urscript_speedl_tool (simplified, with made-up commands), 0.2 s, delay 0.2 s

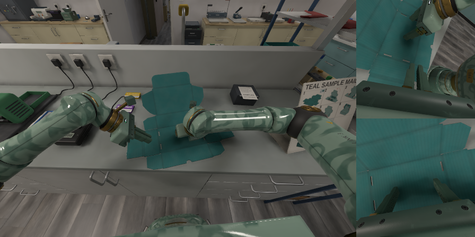R 40 447 310, -10 89 45, 97 -1 24, 83. L -112 375 232, 62 78 5, 28 -16 -95, 7. Base. Head -5 49. Camera 483, 0 75 66, 100 0 0

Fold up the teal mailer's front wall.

right: speedl(in_tool([0.036, 0.037, 0.061, 0.01, -0.67, 0.00]), a=5)
right: rq_move(76)
left: speedl(in_tool([0.111, 0.150, 0.171, 0.19, -1.10, 0.15]), a=5)
left: rq_move(255)
set_base([0.000, 0.000, 0.00])
set_head([0.00, 0.00])
